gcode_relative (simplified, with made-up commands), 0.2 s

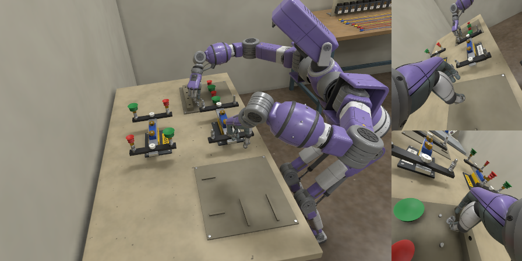R 593 -341 42, 3 4 -100, 50 86 5, 16, tips 15 25 125, 15 68 125, 6 44 74, -10 40 66. L 506 247 196, 0 0 -100, -38 93 0, 42, tips 15 -18 124, 24 -75 126, 6 -75 125, -10 -40 66. Base. Camera 707 982 825, -5 -80 -60, -99 13 -9

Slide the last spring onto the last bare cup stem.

T1 G91 G1 X-0.3 Y0.8 Z-12.1 A0.0 B0.0 C0.0 S15.6
T2 G91 G1 X0.0 Y0.0 Z0.0 A0.0 B0.0 C0.0 S41.6
